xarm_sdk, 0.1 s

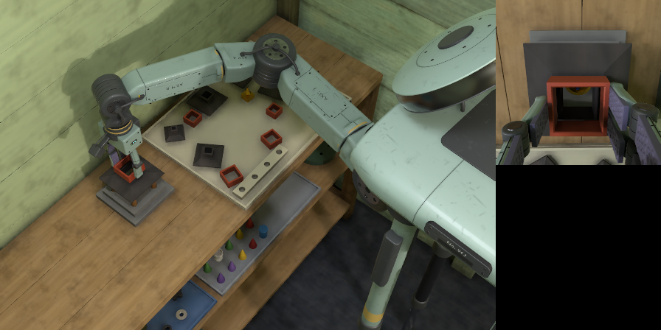R 732 306 879, 0 0 -100, 100 9 0, 51. Base. Camera -179 793 2247, 42 -41 -81, -70 -71 -1
arm.set_servo_cartesian([731.9, 306.4, 879.3, 179.9, 0.2, 95.2])
arm.set_gripper_position(361)
base.move(0.0, 0.0, 0.0)

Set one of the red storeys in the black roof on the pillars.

arm.set_servo_cartesian([730.9, 306.3, 871.3, 179.9, 0.2, 95.2])
arm.set_gripper_position(297)
base.move(0.0, -0.2, 0.0)
